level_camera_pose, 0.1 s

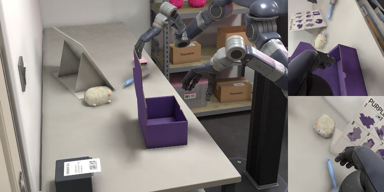R 6 627 1876, 0 100 0, -93 0 -35, 85, tips 15 -3 125, 21 97 126, 4 97 125, -13 98 121, -28 98 106. L 189 621 1381, -35 91 -20, 49 -1 -87, 96, tips 15 12 123, 21 -106 124, 4 -106 125, -12 -107 122, -28 -105 102. Base. Camera 792, -1 41 91, 100 3 0
R501657719500600500407500465085t500500500i500500500m500500500r500500500l500500500 L547655595465591480549499413096t500500500i500500500m500500500r500500500l500500500 B500500500

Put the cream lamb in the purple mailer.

Rt500501500l500500501 Ll501500500 B508438486
